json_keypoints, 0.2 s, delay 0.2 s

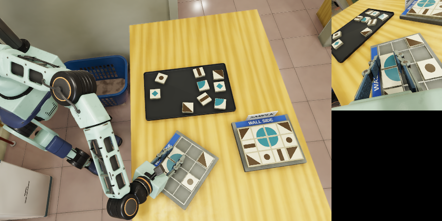R 665 24 46, 16 79 -58, 98 -20 0, 44. Base. Camera 794 -154 880, -26 36 -90, 90 43 -9
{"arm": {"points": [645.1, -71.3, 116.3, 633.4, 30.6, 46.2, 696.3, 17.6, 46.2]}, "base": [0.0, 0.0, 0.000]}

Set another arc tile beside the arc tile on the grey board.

{"arm": {"points": [645.1, -71.2, 116.3, 627.9, 31.8, 46.2, 701.7, 16.6, 46.2]}}
